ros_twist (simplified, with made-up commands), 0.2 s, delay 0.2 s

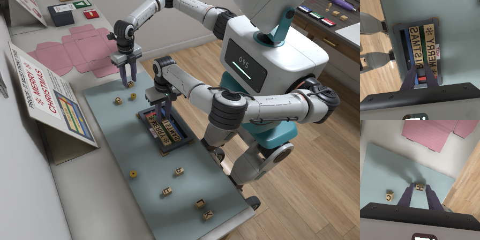R 431 -385 840, 0 0 -100, -96 -29 0, 40. L 387 -112 845, 0 0 -100, 100 5 0, 27. Base. Camera 692 503 1626, -35 -56 -75, -88 47 7

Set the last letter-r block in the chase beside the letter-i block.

right_twist: {linear: {x: 0.002, y: 0.001, z: -0.003}, angular: {x: 0.01, y: -0.02, z: 0.00}}
right_gripper: {position: 0.040}
left_twist: {linear: {x: 0.000, y: 0.000, z: 0.000}, angular: {x: 0.00, y: 0.00, z: 0.00}}
left_gripper: {position: 0.023}
cmd_vel: {linear: {x: 0.000, y: 0.000}, angular: {z: 0.00}}
